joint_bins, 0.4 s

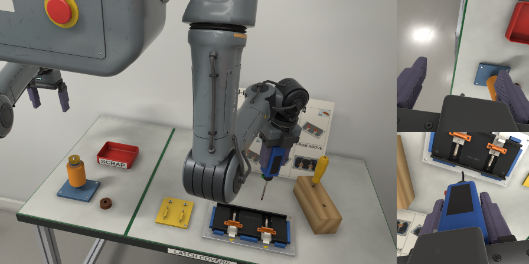R joints -20 4 17 116 52 -103 86, 261 -420 1038, 0 1 -100, -47 88 1, 46. L joints -10 -5 14 110 4 -100 -18, 360 308 1029, 0 -6 -100, -1 -100 6, 94. Torso joints 706. Base. Camera -504 -308 1614, 82 11 -56, 19 -98 8

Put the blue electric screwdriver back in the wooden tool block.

160 138 169 94 123 121 101 98 128 128 128 128 128 128 128 255 128 128 128 128
